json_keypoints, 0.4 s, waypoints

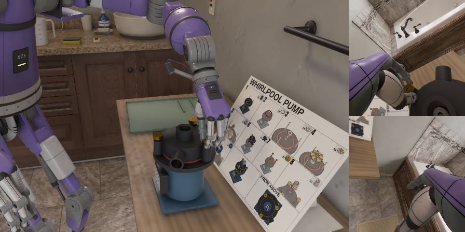R 392 -344 222, 0 0 -100, 100 0 0, 96, tips 15 -12 123, 21 106 124, 4 106 125, -13 107 122. L 610 44 201, -1 0 -100, -74 68 0, 15, tips 20 -32 124, 24 -63 125, 5 -60 124, -10 -41 61. Base. Camera 828 -572 596, -40 80 -45, 89 45 1
{"right": {"points": [391.7, -344.1, 341.8, 333.7, -344.1, 221.8, 449.7, -344.1, 221.8], "thumb": [15.0, -12.0, 123.1], "index": [21.1, 105.6, 124.2], "middle": [4.0, 106.3, 125.3], "ring": [-12.5, 106.7, 121.6]}, "left": {"points": [610.8, 43.7, 321.3, 597.1, 55.6, 201.4, 623.0, 32.0, 201.2], "thumb": [19.7, -31.5, 123.5], "index": [24.1, -63.0, 124.7], "middle": [4.6, -60.1, 123.7], "ring": [-9.8, -40.6, 61.5]}, "base": [0.0, 0.0, 0.000]}

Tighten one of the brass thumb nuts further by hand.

{"right": {"points": [391.4, -344.5, 341.7, 333.4, -344.5, 221.7, 449.4, -344.4, 221.7]}, "left": {"points": [609.4, 42.7, 321.5, 605.3, 51.6, 201.5, 614.3, 33.3, 201.5], "thumb": [15.1, -61.0, 111.3], "index": [21.3, -46.3, 118.7], "middle": [5.3, -48.6, 118.6], "ring": [-9.8, -41.6, 56.6]}, "base": [0.0, 0.1, 0.000]}
